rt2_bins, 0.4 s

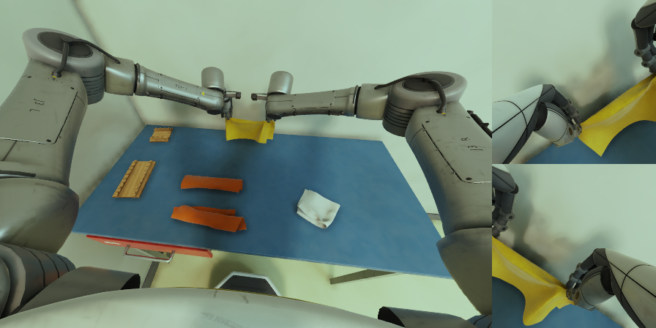R 793 -31 277, 0 0 -100, 100 -1 0, 0, tips 18 46 132, 25 60 135, 7 60 134, -11 56 131. L 794 166 278, -1 0 -100, -100 0 1, 0, tips 18 -46 132, 25 -60 135, 6 -59 134, -11 -56 132. Base. Head 6 50. Camera 135 9 736, 63 7 -77, 11 -99 0

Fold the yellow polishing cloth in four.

0 136 94 128 129 126 130 254 128 128 128 128 128 128 128 128 128 128 128 128 136 93 128 128 128 128 255 128 128 128 128 128 128 128 128 128 128 128 128 128 128 128 128 128
